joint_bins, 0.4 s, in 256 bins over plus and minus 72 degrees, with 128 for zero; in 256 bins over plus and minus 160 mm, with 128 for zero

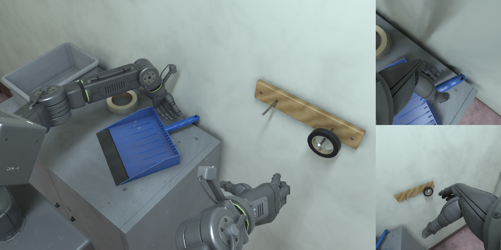R joints 45 131 -10 143 95 -40 116, 383 -271 419, 57 55 -61, 71 -70 3, 81, tips 13 -10 103, 18 89 104, 3 90 105, -11 90 102, -24 88 86. L joints 73 29 -71 54 80 -69 98, 684 173 76, 7 -77 -64, -36 -61 70, 45, tips 13 -11 105, 17 -68 105, 4 -68 105, -11 -69 102, -23 -70 92. Torso joints 776. Camera 9 -438 986, 53 44 -73, 64 -77 0

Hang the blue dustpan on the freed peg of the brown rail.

128 128 128 128 128 128 128 255 128 128 128 128 128 128 128 128 128 128 128 128 128 128 128 126 123 127 125 126 131 130 143 128 128 128 128 128 128 128 128 128 128 128 128 128 128 128 128
